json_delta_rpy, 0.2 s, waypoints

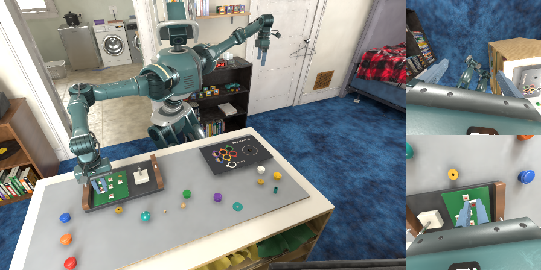R 146 -683 944, 1 -1 -100, -57 -82 0, 14. L 371 347 1172, 0 0 -100, 50 -86 0, 110. Base. Camera 761 -941 1573, -43 69 -58, 85 52 -2

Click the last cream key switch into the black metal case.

{"right": {"position": {"x": -23.9, "y": 58.8, "z": -3.0}, "rotation": {"roll": 0.7, "pitch": 0.0, "yaw": -2.0}, "grip": 0.00}, "left": {"position": {"x": -0.1, "y": -0.2, "z": 0.2}}, "base": {"forward": 0.0, "left": 0.1, "turn_left": 0.0}}
